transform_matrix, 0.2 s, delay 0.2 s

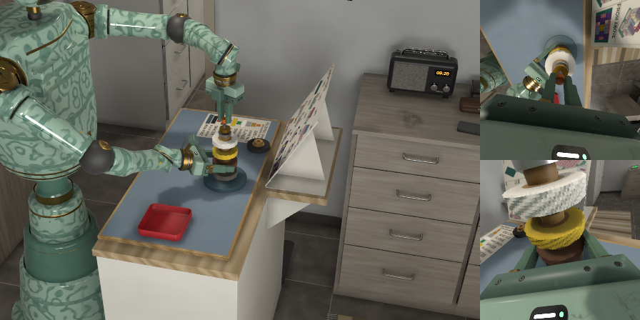R 549 138 83, 80 54 -24, 57 -82 3, 77. L 546 135 243, -1 0 -100, 94 -33 -1, 17. Base. Camera 1062 -1537 1245, -22 80 -55, 96 28 1
right matrix: 0.184 0.565 0.804 0.549 0.161 -0.824 0.543 0.138 0.970 0.029 -0.243 0.083; gripper: 0.077
left matrix: 0.332 0.943 -0.007 0.546 0.943 -0.332 0.002 0.135 -0.001 -0.007 -1.000 0.243; gripper: 0.017
base: 0.000 0.000 0.000

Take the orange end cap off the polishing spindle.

right matrix: 0.188 0.566 0.803 0.549 0.160 -0.824 0.543 0.138 0.969 0.026 -0.245 0.081; gripper: 0.067
left matrix: 0.397 0.918 -0.010 0.543 0.918 -0.397 0.011 0.151 0.006 -0.013 -1.000 0.257; gripper: 0.000
